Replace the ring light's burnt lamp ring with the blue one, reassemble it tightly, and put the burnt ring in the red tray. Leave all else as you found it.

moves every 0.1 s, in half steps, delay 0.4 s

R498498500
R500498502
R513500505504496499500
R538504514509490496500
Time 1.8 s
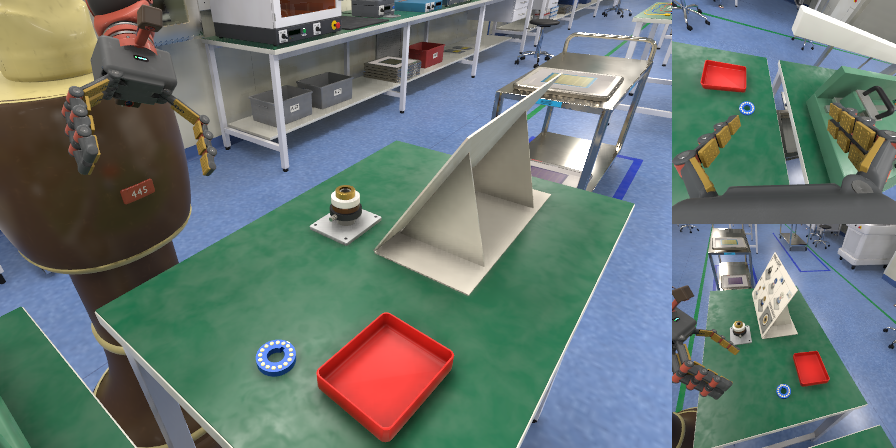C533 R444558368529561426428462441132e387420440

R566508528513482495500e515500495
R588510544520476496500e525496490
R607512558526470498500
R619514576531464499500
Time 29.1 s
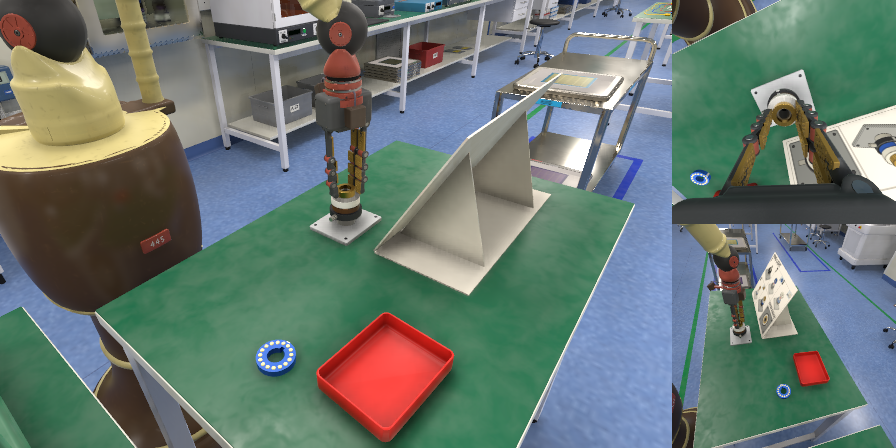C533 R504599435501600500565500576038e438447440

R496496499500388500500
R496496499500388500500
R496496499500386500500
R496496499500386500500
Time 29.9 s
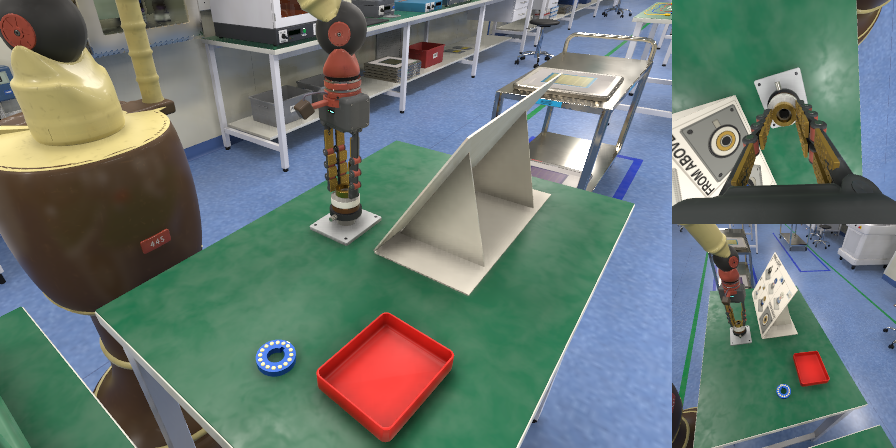C533 R504599435502600500426501567038e438447440

R496496499500386500500
R496496499500386500500
R496496499500386500500
R496496499500388500500
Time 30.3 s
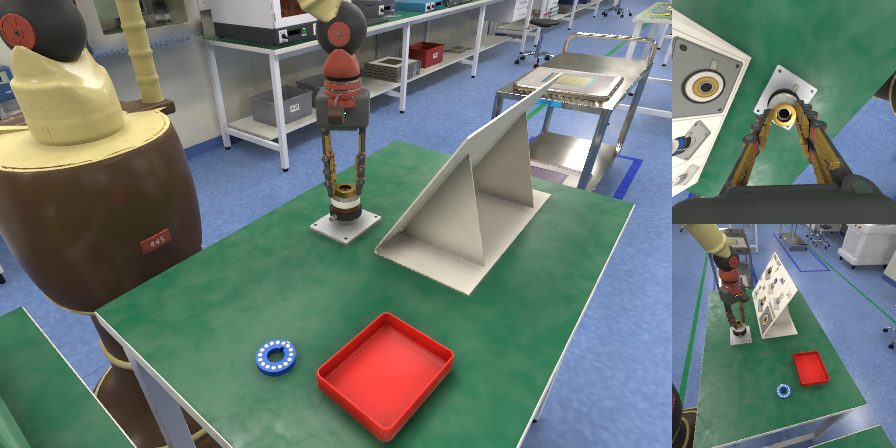C533 R504599435501600501400501492038e438447440

R498496498500396500500
R498492498500434500500
R496488499500474500500
hold
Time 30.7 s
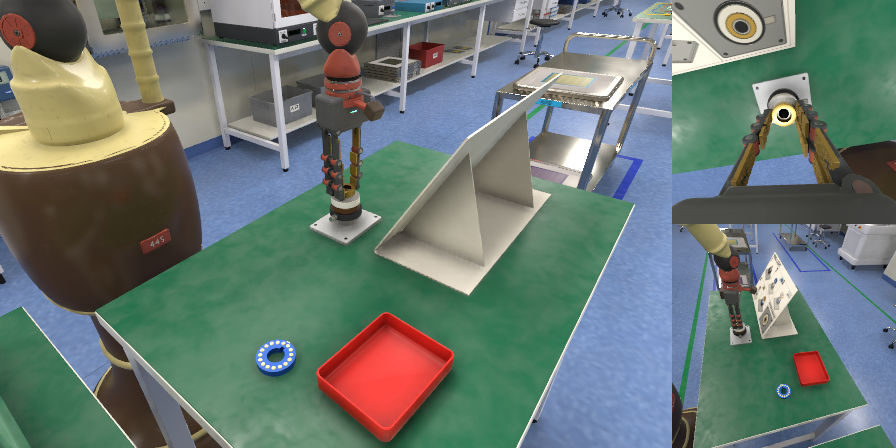C533 R504599435501600501447501415038e438447440

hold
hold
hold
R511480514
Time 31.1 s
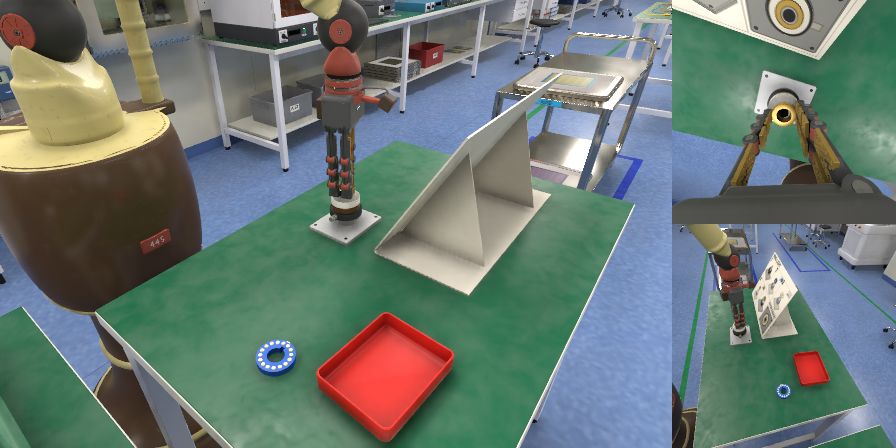C533 R503598434500600501465501406038e438447440

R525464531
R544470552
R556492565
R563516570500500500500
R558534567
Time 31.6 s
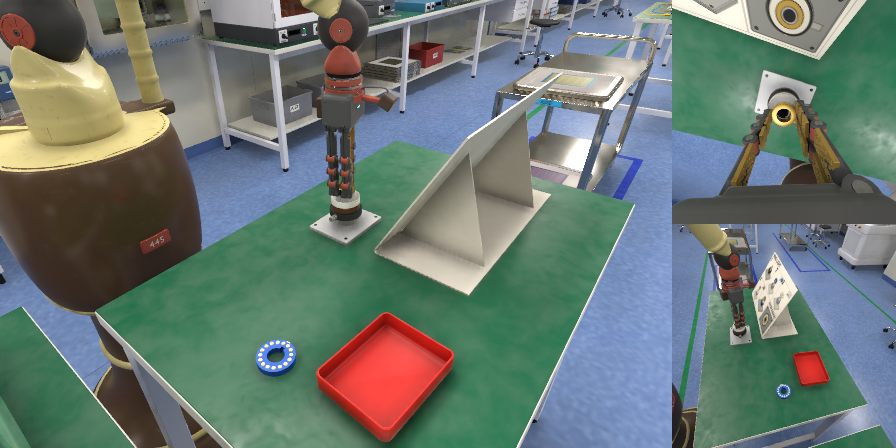C533 R506594437501600501465501406039e438446442

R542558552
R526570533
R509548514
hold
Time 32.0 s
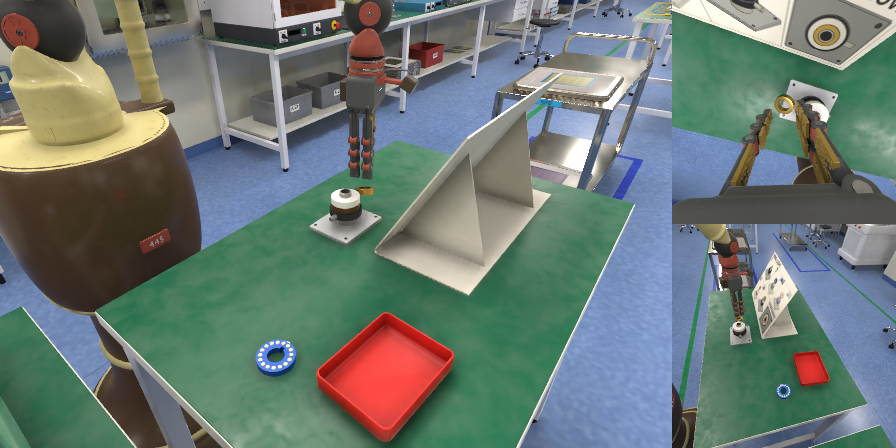C533 R519597452499600500465499406030e447452449

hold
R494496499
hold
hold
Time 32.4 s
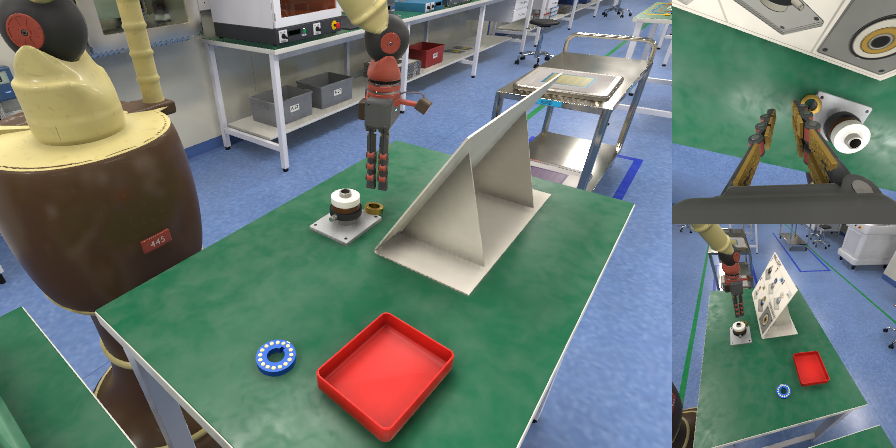C533 R523608457499600500465500406027e453460452

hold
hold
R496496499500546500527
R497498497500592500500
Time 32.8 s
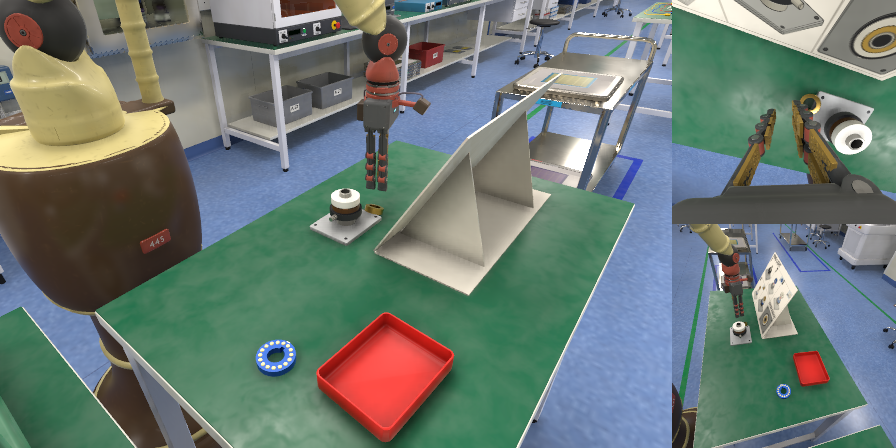C533 R523607457500600500465500406027e453460452

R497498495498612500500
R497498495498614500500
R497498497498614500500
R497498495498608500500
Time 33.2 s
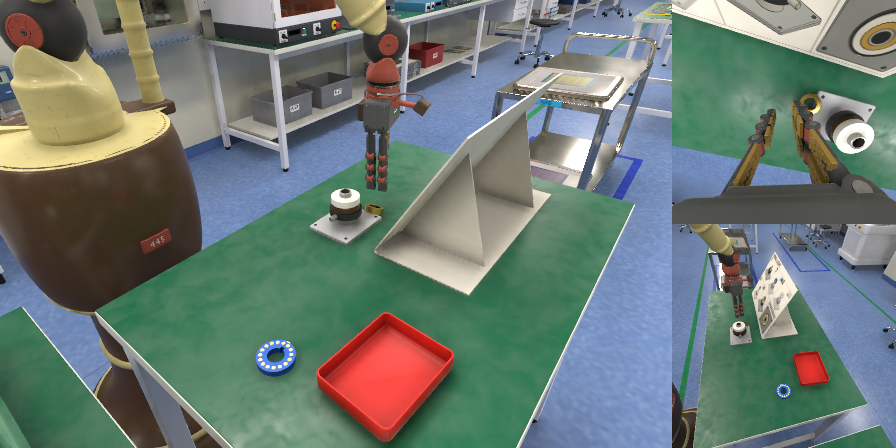C533 R523607456500600501445501417027e453460451

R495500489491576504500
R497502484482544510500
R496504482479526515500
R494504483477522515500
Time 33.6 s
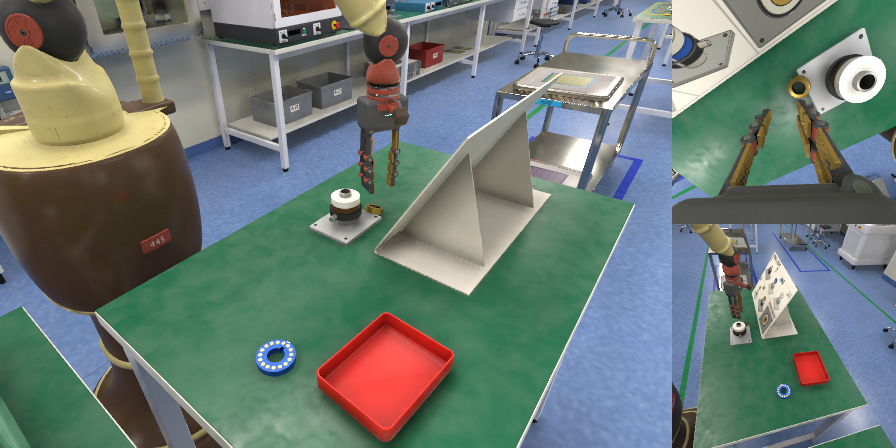C533 R523608455500600500401500484051e453460451

R494502481476522513500
R496500480474522512500
R494502481474520512500
R494502483475518510500
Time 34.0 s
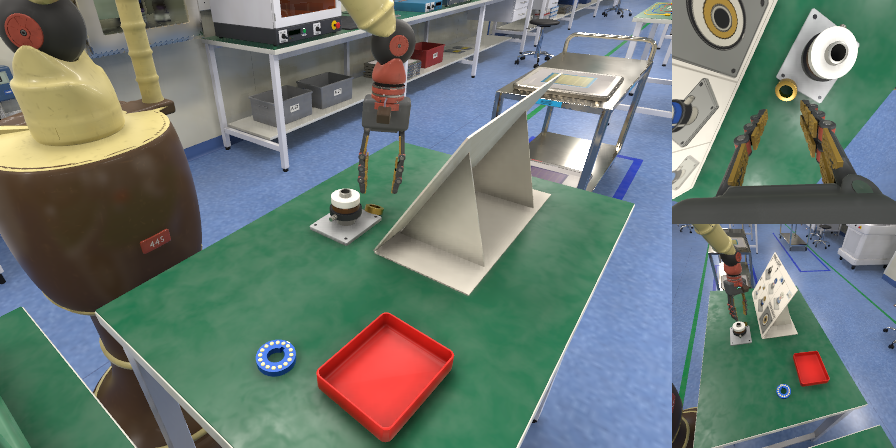C533 R522609452491599489402493518054e458464454

R495500489485512505500
R497498495
hold
hold
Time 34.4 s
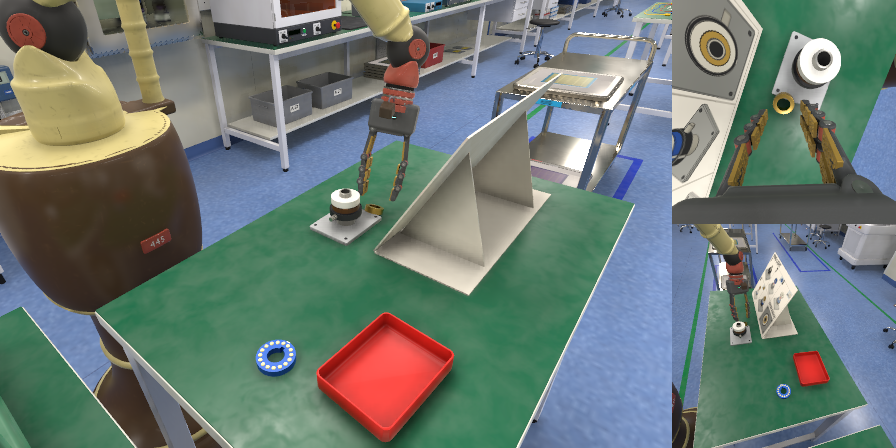C533 R522610448478594473408489537054e463471457

R493510497
R488522494
R488526492
R490518492
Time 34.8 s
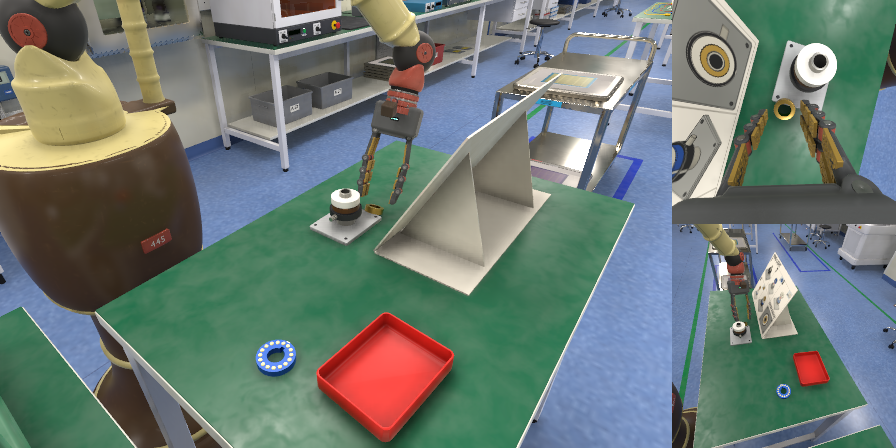C533 R522610447476593471409489539054e464472458

R493508495
hold
R498496500
R498496498500500500473
